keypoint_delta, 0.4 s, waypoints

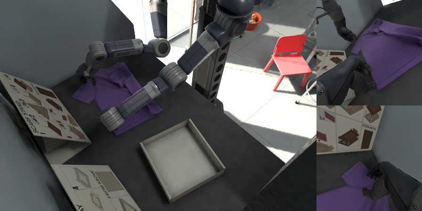R -388 905 791, 7 100 -1, -97 7 22, 38, tips 15 21 124, 21 73 125, 4 73 125, -13 74 122, -28 75 109. L -246 933 559, -4 100 -3, 47 -1 -88, 32, tips 15 -23 124, 21 -70 125, 4 -70 126, -13 -71 122, -27 -72 109. Base. Camera 1738, -3 82 58, 100 4 0

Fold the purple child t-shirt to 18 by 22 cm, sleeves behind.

R445531465476505491492497512t500500500r500499499l500500500 L500504501502500495498501503t500501500i500500500m500500500r500500500l500500500 B500500500
